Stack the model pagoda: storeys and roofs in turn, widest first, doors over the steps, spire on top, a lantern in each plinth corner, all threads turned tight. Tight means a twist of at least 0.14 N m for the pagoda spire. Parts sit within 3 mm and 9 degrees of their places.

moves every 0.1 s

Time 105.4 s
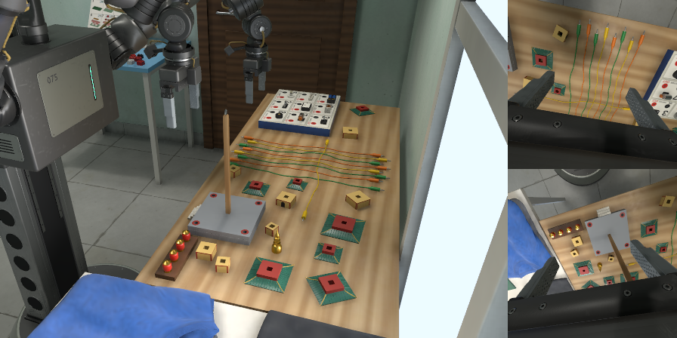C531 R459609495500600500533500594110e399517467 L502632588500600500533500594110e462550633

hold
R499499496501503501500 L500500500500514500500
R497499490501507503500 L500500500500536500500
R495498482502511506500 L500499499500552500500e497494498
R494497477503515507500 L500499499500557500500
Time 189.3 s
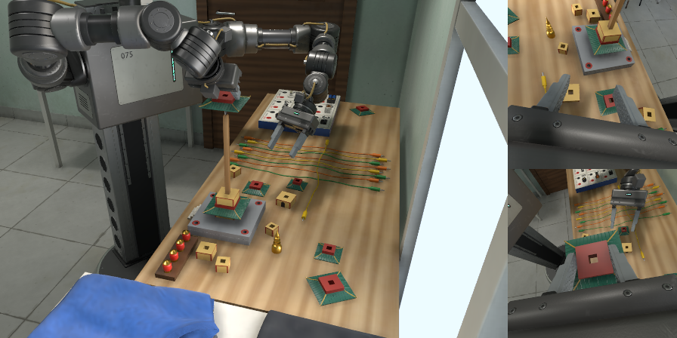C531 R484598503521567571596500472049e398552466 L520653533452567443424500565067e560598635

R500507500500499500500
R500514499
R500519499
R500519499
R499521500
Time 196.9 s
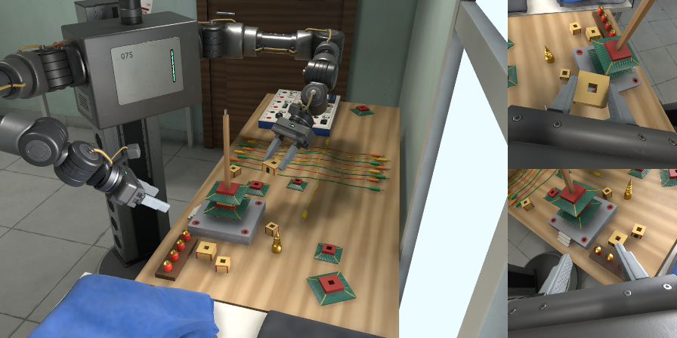C531 R446652471565567537550500413066e340586451 L513652513447565446429500570045e560598611

L488454483500521500500
L491454484499521500500
L494454484500520500500
L496455485500520500500
L497456487500520500500
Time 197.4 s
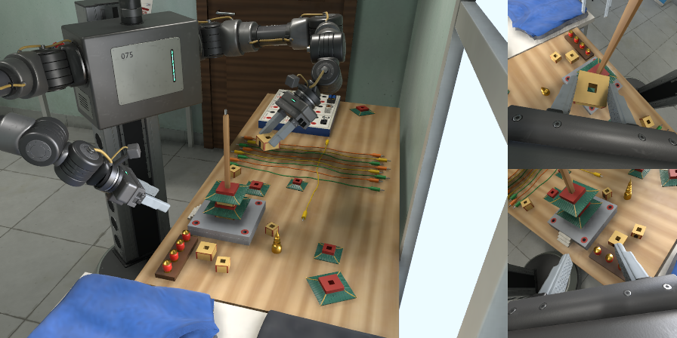C531 R446652471565567537550499413066e340586451 L508627504430565471462500592045e554580591

L495457488500521500500
L490459490500521500500
L484462492500521499500
L476466496500521499500
L469470499500521499500
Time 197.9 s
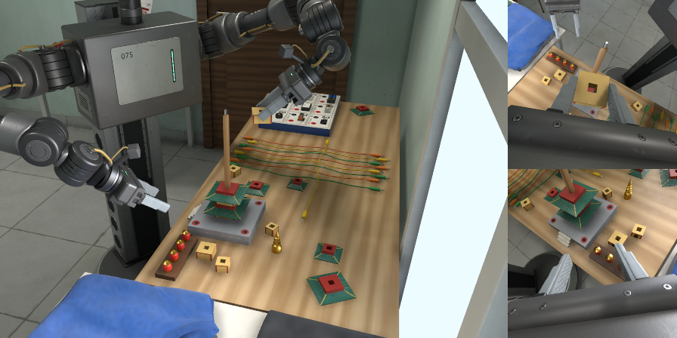C531 R446652471565567537550500413066e340586451 L502607499425566498497501600045e534557570

L461477502500520499500
L456483505500519499500e471480485
L461490506501515500500e482487492
L470493506500510500500e489492495
L485497504e495498498
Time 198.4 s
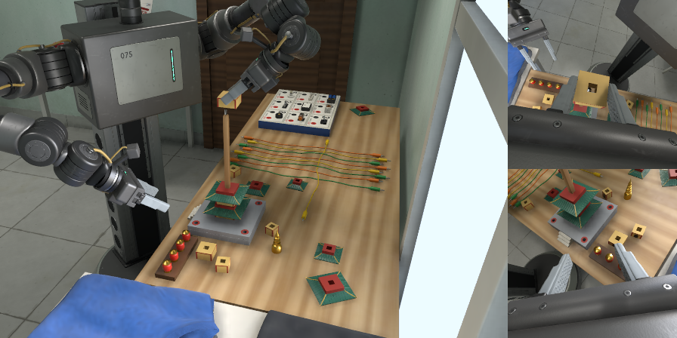C531 R446652471565567537550499413066e340586451 L483599501428567519526500597045e520547562

L494499502500502500500e498500499
hold
hold
hold
L501507500
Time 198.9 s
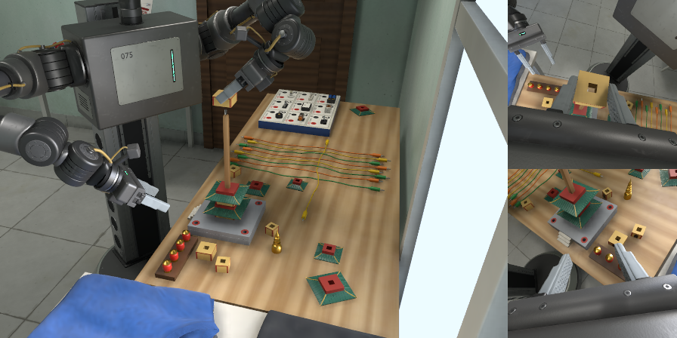C531 R446652471565567537550499413066e340586451 L482599502429567521528500596045e519547562

L501513500500499500500
L501517500
L500518500
L500520501
L500522500
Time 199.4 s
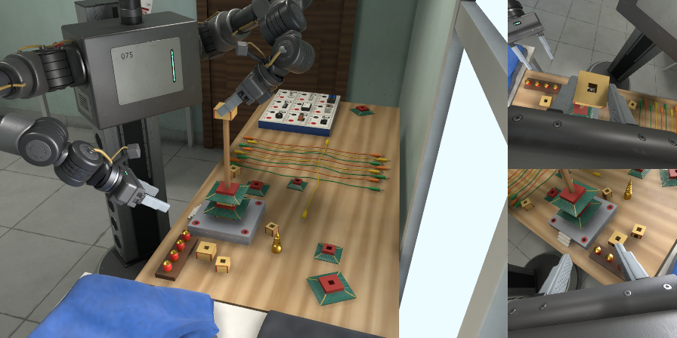C531 R446652471565567537550500413066e340586451 L482608502428567520527500596045e523551562

L500531500
L500540500
L500548500
L500551500
L500552501
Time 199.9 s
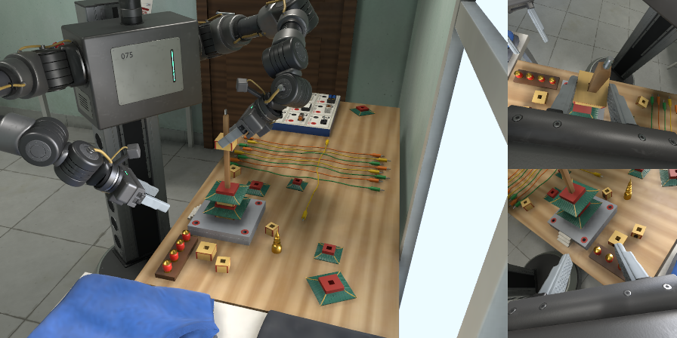C531 R446652471565567537550500413066e340586451 L482630502428567520527500596045e527563559

L500551501
L500551500e505534490
L500549500
L500541500
L500531500
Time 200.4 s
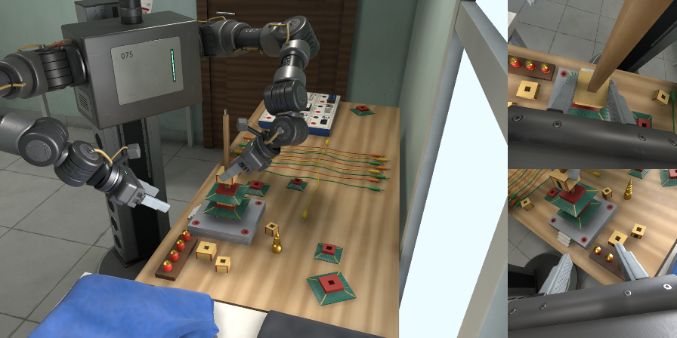C531 R446653471565567537550500413066e340586451 L482653502428567520527500596045e529579554

L500520500
L500513501
L500507501
hold
hold
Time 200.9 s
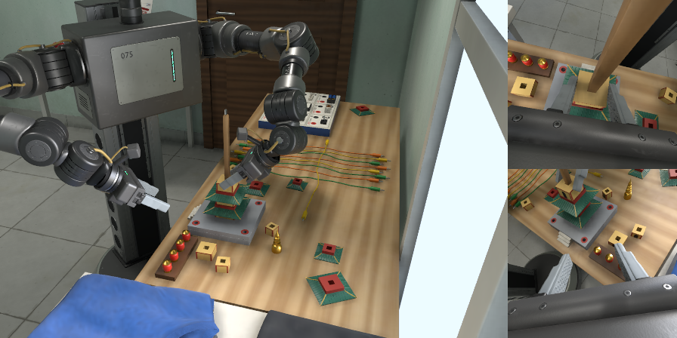C531 R446652471565567537550499413066e340586451 L482658502428567520527500596045e529583553

L500500500500500500517
hold
hold
hold
L501498500
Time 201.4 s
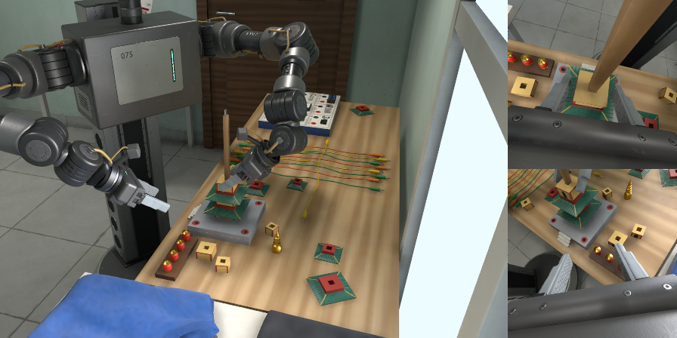C531 R446652471565567537550500413066e340586451 L482658502428567520527500596062e529583553

L509490498
L519482495500499500500
L525478492500496500500
L526480490500492501500
L522488489500486501500
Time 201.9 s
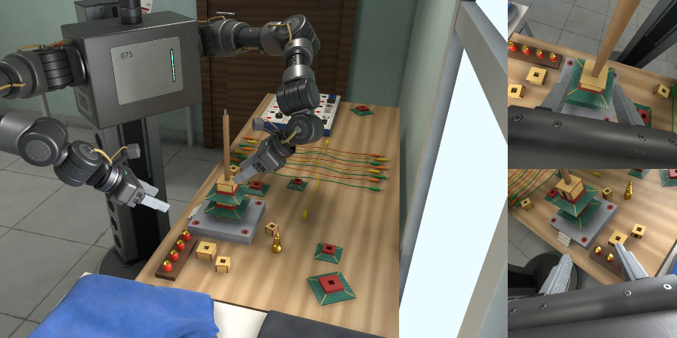C531 R446652471565567537550499413066e340586451 L492650498427566514519500598062e529578555

L518496488500482501500
L515502489500480501500
L513505490500480502500
L513505490500480502500
L513505489500480501500
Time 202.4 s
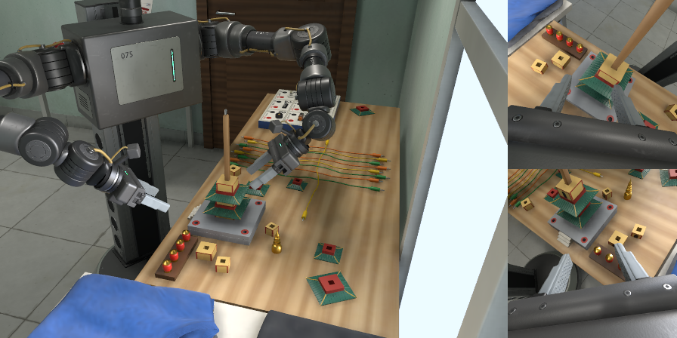C531 R446652471565567537550500413066e340586451 L499651492425565489485500599062e541586565

L513505489499479501500
L512505489499480501500
L514506488499480502500
L514506487499480502500
L515507486499479501500
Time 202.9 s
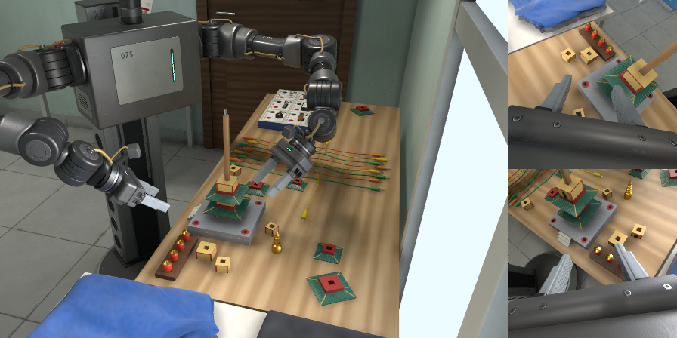C531 R446652471565567537550500413066e340586451 L506654486432563462451500587062e549595576

L515507485499480501500
L516507484499480501500
L517509484499480501500
L518509483499480501500
L518509482499480501500
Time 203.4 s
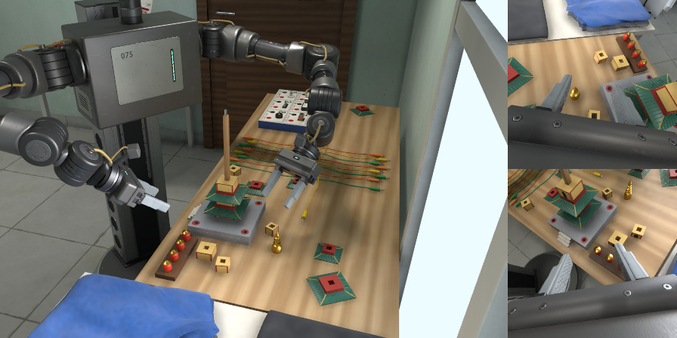C531 R446652471565567537550500413066e340586451 L515658478448561440424500565062e551603582

L518509481499480501500
L519510479499479500500
L520510478499479500500
L520511477498480500500
L521511475498480500500
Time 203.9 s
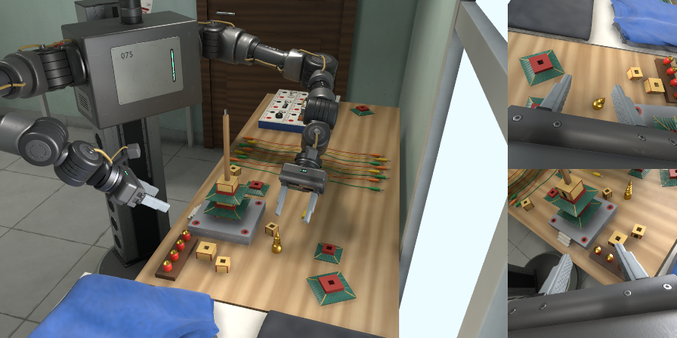C531 R446652471565567537550499413066e340586451 L524664467472559425406500535062e550610581

L522512474498480500500
L523511472499479500500
L522512470499480500500
L523511468498480500500
L524512467498480500500
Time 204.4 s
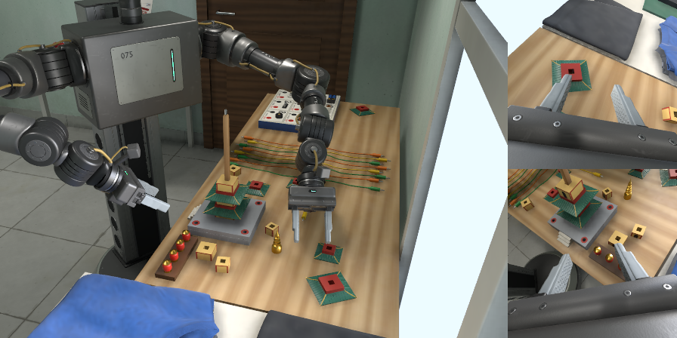C531 R446652471565567537550499413066e340586451 L535669453497558418400500504062e543617571

L524512466499480499500
L523511466499481499500
L518510472499484499500
L513506480499489499500
L507503489499494499500
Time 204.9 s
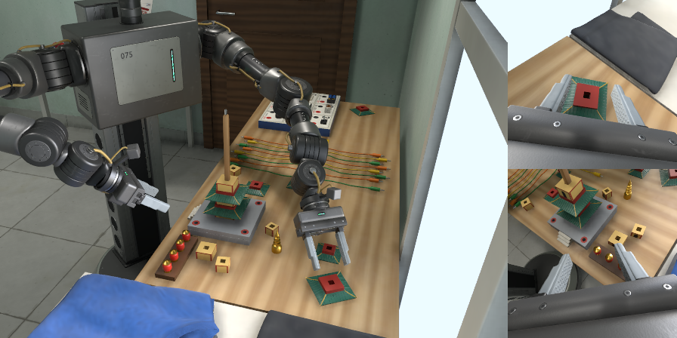C531 R446652471565567537550500413066e340586451 L545674438522556420403500474062e529621556

hold
L501500500
L500499500500500500500
hold
L500506499
L500518499
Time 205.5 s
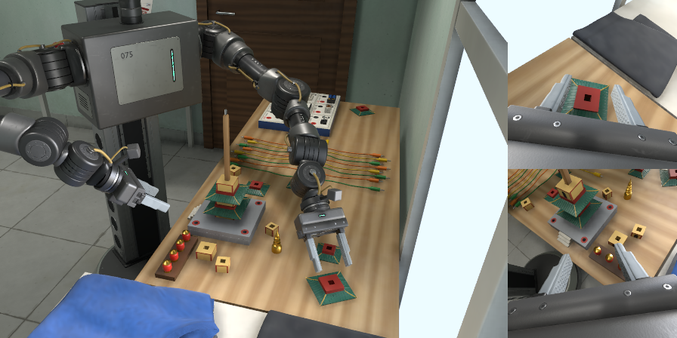C531 R446652471565567537550499413066e340586451 L546675437523556420404500473062e527621554

L500527499
L500528499
L500520500
hold
hold
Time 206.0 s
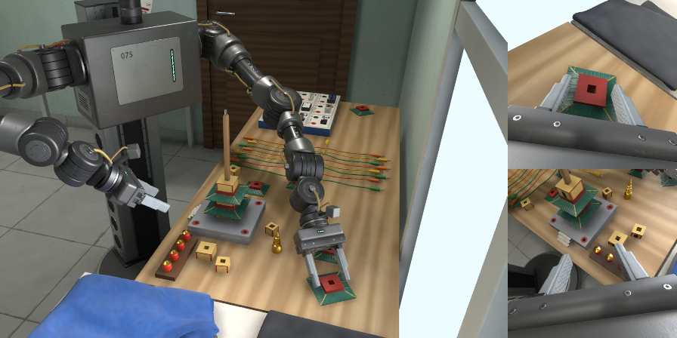C531 R446652471565567537550500413066e340586451 L546686437522556420404500473062e521627552

hold
L500500500500500500460
L500500500500500500460
L500500500500500500460
L500500500500500500460
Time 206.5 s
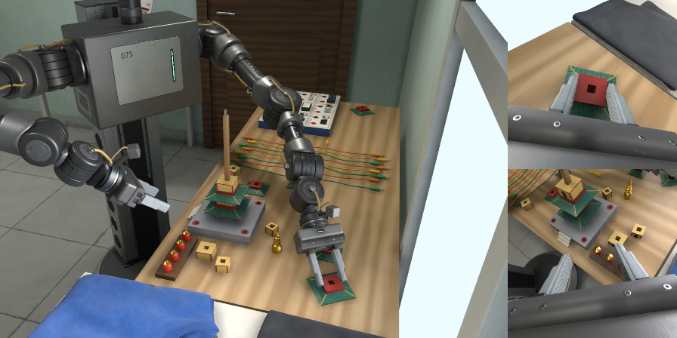C531 R446652471565567537550500413066e340586451 L546686437522556420404500473044e521627552

L500500500500500500490
L500500500500500500490
L500500500500500500490
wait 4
L500486500
L500471500
L499459502500502500500
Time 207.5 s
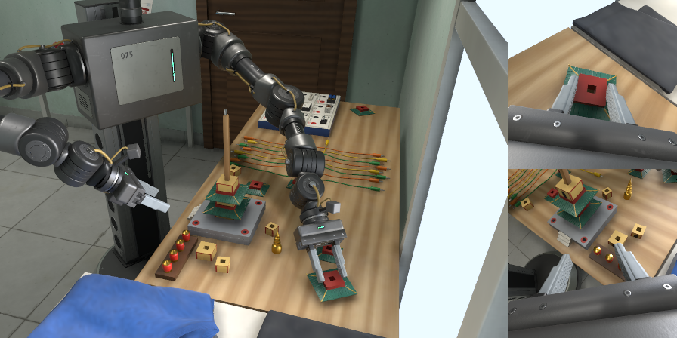C531 R446653471565567537550500413066e340586451 L546680437523556420404500473044e524624553

L494459505500505501500
L490460509500511500500
L485462512500516500500
L482465515501520500500
L480465517501521501500
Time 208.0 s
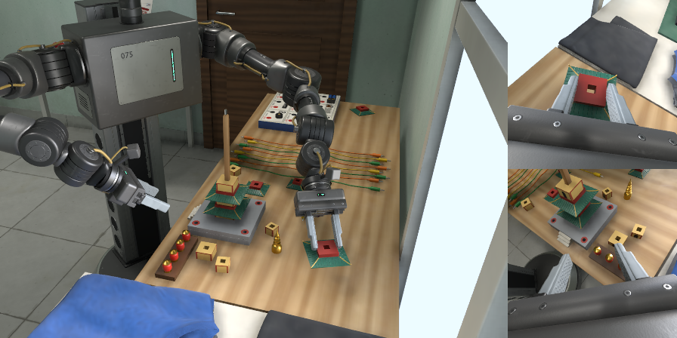C531 R446652471565567537550500413066e340586451 L540661442507556417400501493044e536613561

L480465517500521501500
L480465517500522500500
L480465518500522500500
L480466518501521500500
L480466519501521501500
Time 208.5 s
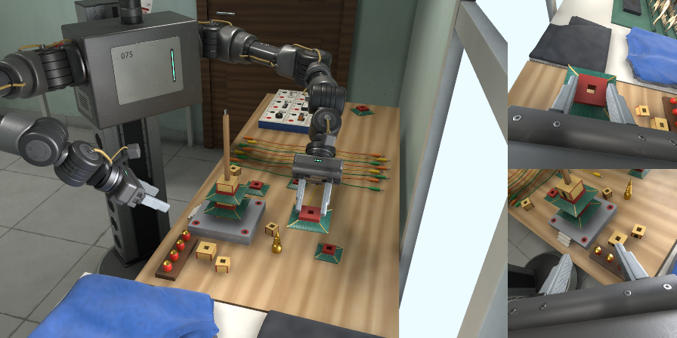C531 R446652471565567537550500413066e340586451 L531644451477556421404500528044e543601568

L480465518500522500500
L480465519500522500500
L480464519500522500500
L481465520501521500500
L481466520501521500500
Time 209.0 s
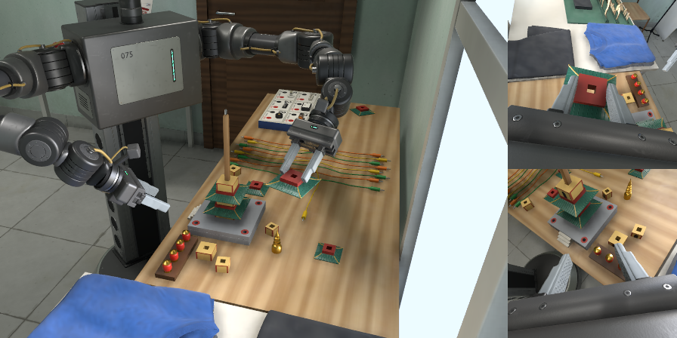C531 R446652471565567537550500413066e340586451 L521626460450557435421500561044e544588570

L481466520500521500500
L480467520500521501500
L479469521500522500500
L479471522500522500500
L479473523500521500500
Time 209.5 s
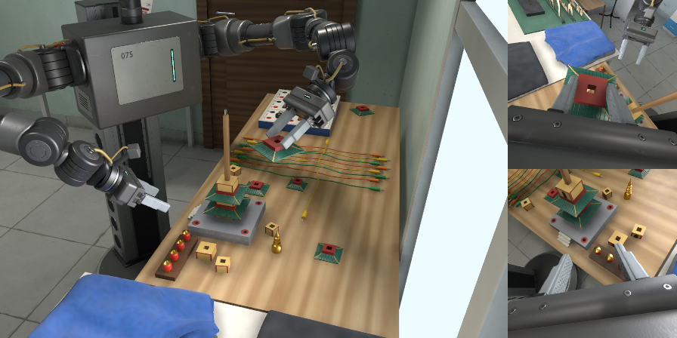C531 R446652471565567537550500413066e340586451 L511611471430557457448500585044e539573566

L479475523500521500500
L477478524500521500500
L477480525500521500500
L476483526501521501500
L475485526501521501500
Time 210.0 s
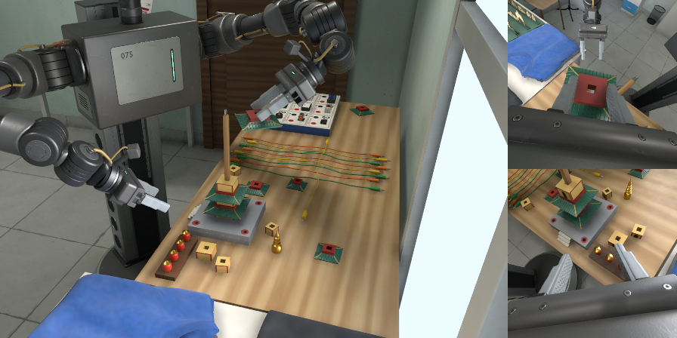C531 R446652471565567537550500413066e340586451 L500600483419557484481500598044e531561564

L474489527500521501500
L473493528500521500500
L473497528500520500500
L473499528500520501500
L477502523500516501500e492493497
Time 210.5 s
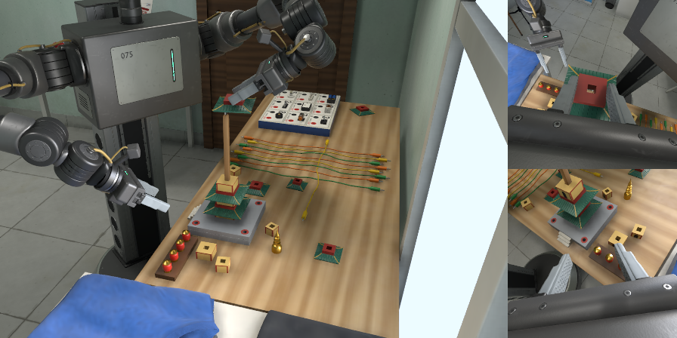C531 R446652471565567537550500413066e340586451 L487597497419556514517500599044e526554563

L484503517500511501500e493495497
L491503509500506500500e497498497
hold
hold
hold
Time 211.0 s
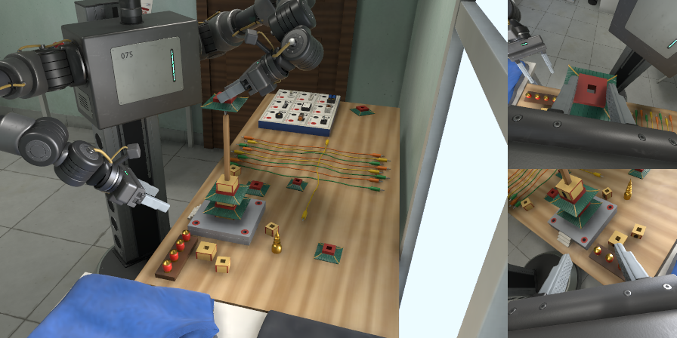C531 R446652471565567537550500413066e340586451 L482598502420556523527500596044e525553562

L501506500
L501513500
L500518500
L500519500
L500521500
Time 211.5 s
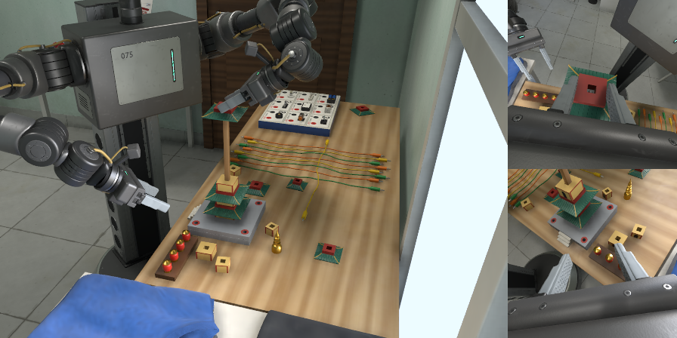C531 R446652471565567537550500413066e340586451 L482605502420556522527500596044e526556562

L500526500
L500536501
L501545500
L501552500
L500554500
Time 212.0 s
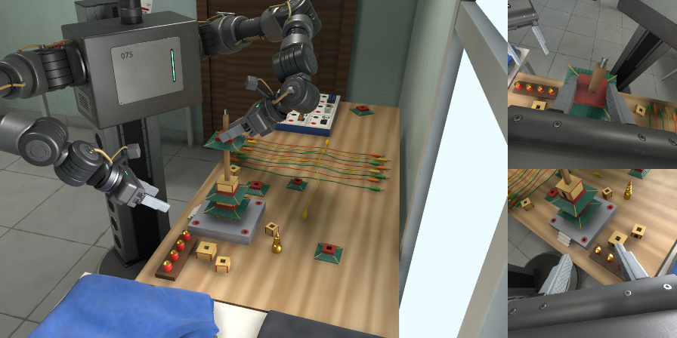C531 R446652471565567537550500413066e340586451 L482626502420556523527500596044e530566559

L499554500
L500553500
L500545500
L501535501
L500523501
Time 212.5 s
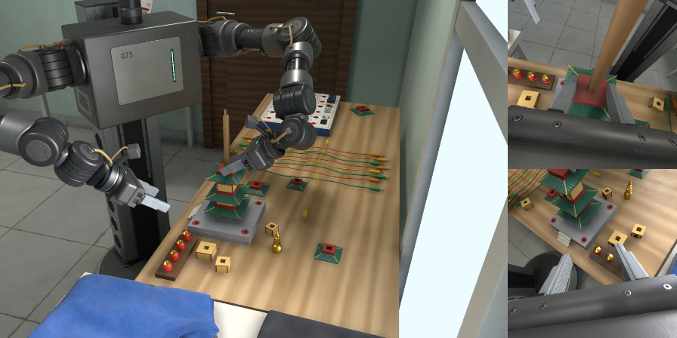C531 R446652471565567537550500413066e340586451 L482649502420556523527500596044e530580555

L500515501
L500507500
hold
hold
L500500500500500500517
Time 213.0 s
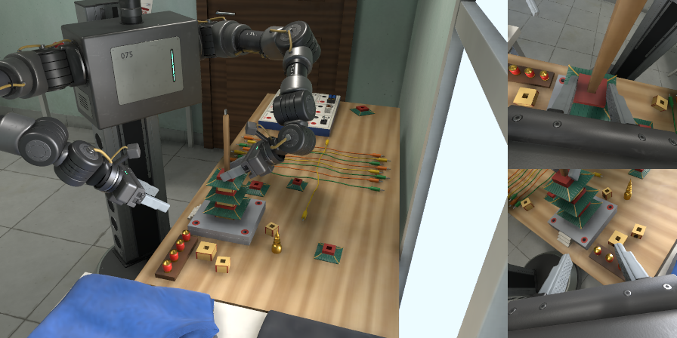C531 R446652471565567537550499413066e340586451 L482652502420556523527500596044e530582555

hold
hold
hold
R501500500500501500491 L501498500
R505504499500504501500 L510489497
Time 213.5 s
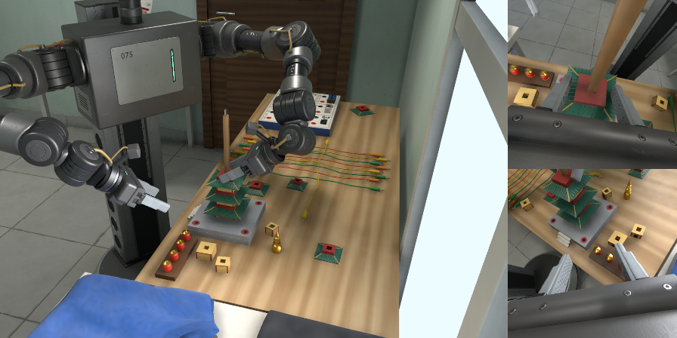C531 R446653471565567536549500413059e340586451 L483651502420556523527500596061e530582554

R511509499499509502500 L521478495500499500500
R518514498499514503500 L529468499500495500500
R521518497499517503500 L532463506500490500500
R523519497499518503500 L529464516500486500500e531485540
R523519497499518504500 L524468522500482500500e538492554
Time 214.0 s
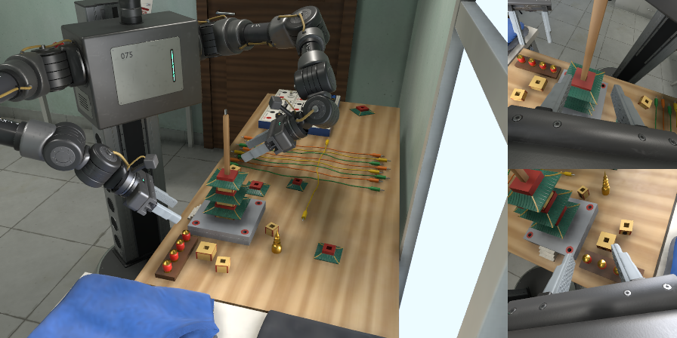C531 R456661469568571518525500403057e349589449 L497635504418556510512500599061e537574564

R523518496499518504500 L521470525500480500500e541499563
R522518496499518504500 L521471526500480500500e536501566
R522518497499518503500 L521471526500480500500
R521519497499518503500 L521472525500480501500
R520518496500518504500 L521471525500480501500
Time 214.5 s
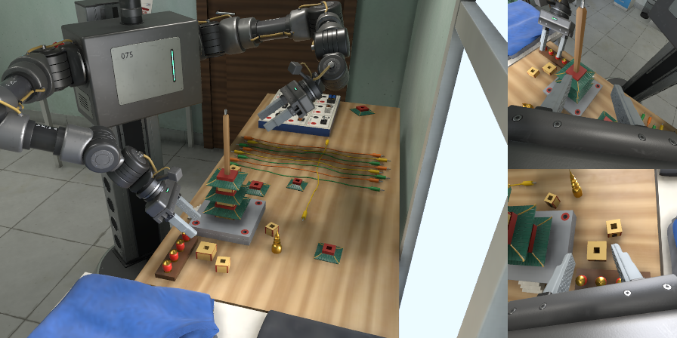C531 R467670467566575496494500400057e366592448 L507621517420556480476500597061e554575597

R519517497500517504500e540502504 L522471526500480500500
R515513498500513503500e534499504 L522471526500480500500
R510510498500509502500 L522471526500480500500
R505505499500505501500 L522471526500480501500
L522471526500480500500
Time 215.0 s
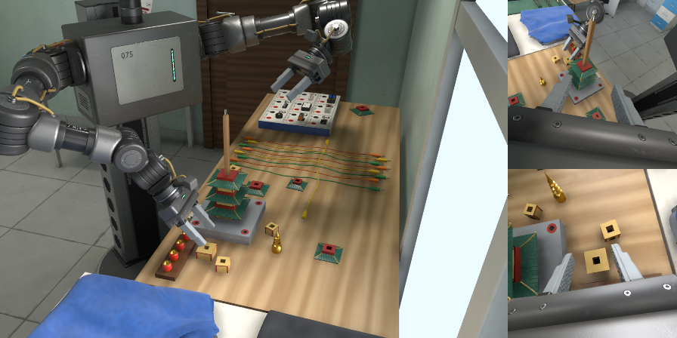C531 R473676467561578485476500403057e380593449 L519606530432556453443500582061e558576627

L522472525500480500500
L521473524500482500500
L517479520500485500500
L512484514500489500500
L506492507
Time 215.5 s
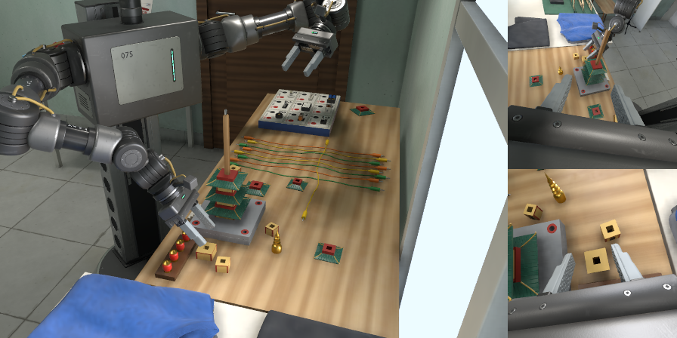C531 R473676467561578485477500403057e380593449 L528595540447556436423500564061e556577646

hold
L500500499501500500500
hold
hold
R500512500
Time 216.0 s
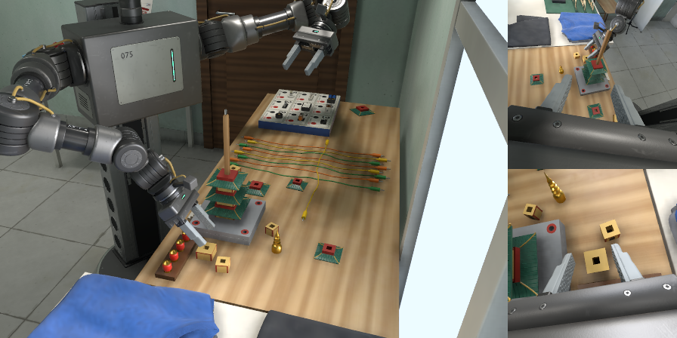C531 R473676466561578485477500403057e380593449 L528595540447556436423500564061e556577646

R500524499
R500530500
R500525499
R500515500
hold
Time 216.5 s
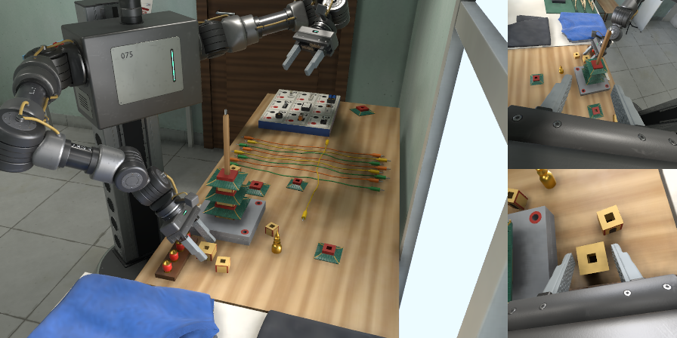C531 R473687466561578485477500403057e381602450 L528595540447556437423500564061e556577646

hold
R499500501500500500460
R499500500500500500460
R499500500500500500460
R500500500500500500460
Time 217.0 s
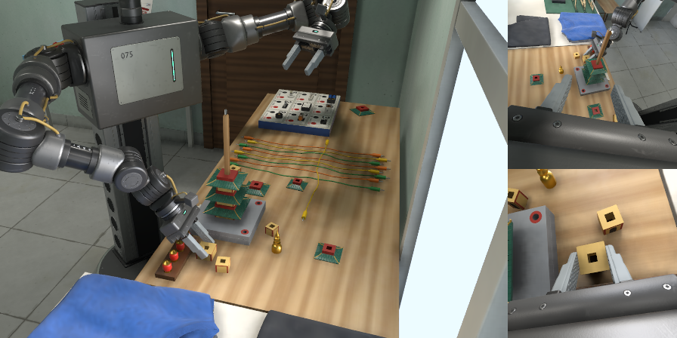C531 R473687466561578485477500403040e381602450 L528595540447556437423500564061e556577646

R500500500500500500490
R500500500500500500490
R500500500500500500490
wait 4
R500485500
R500471501
R500459503e500468499
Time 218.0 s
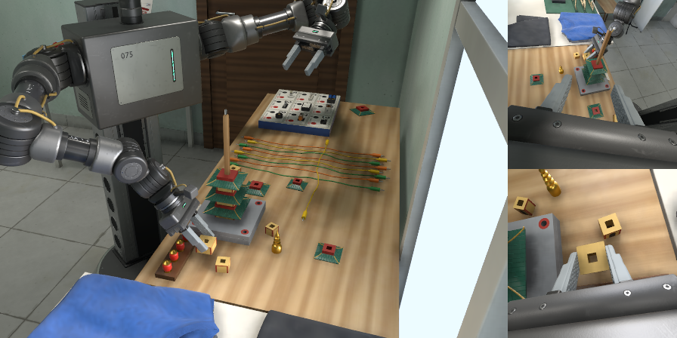C531 R473682466561578485477500403040e380598449 L528595540447556437423500564061e556577646

R498458507500499500500e498464501
R496456516500496500500 L500500501
R494455526501494501500
R493452532501493501500
R493451534500492501500
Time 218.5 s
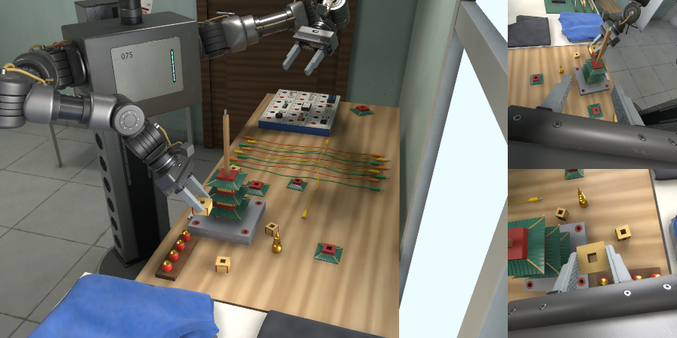C531 R470657477562578490484500401040e380580451 L528595540447556437423500564061e556577646

R492452535500492501500e502456511
R492451537500492501500e502454513
R493453541500491501500e503456515
R495459544500490501500e506461517
R498471551500490500500e516467518
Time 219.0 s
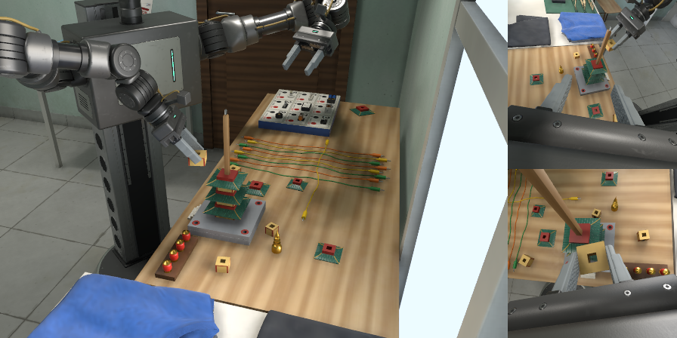C531 R467634497562579499500500400040e381559457 L528595540447556437423500564061e556577646

R502486556501490500500e529476519
R507507556501490500500e543492518
R511524551500491500500
R513538544500493500500
R514544538501494499500
